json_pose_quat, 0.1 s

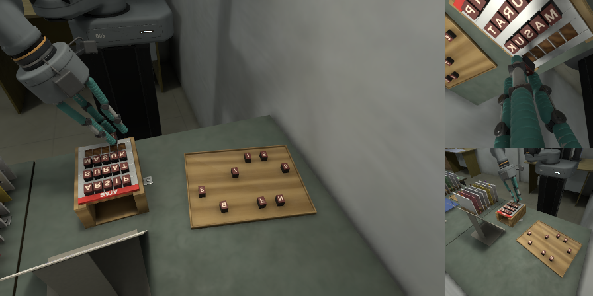R 500 -29 142, 3 39 -92, -5 -92 -40, 26. Camera 1000 28 562, -65 27 -71, 34 94 5
{"arm": {"position": [0.500, -0.029, 0.142], "rotation": [0.202, -0.979, 0.029, -0.009], "gripper": 0.026}}

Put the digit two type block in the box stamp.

{"arm": {"position": [0.492, -0.072, 0.138], "rotation": [0.199, -0.980, 0.013, -0.001], "gripper": 0.022}}
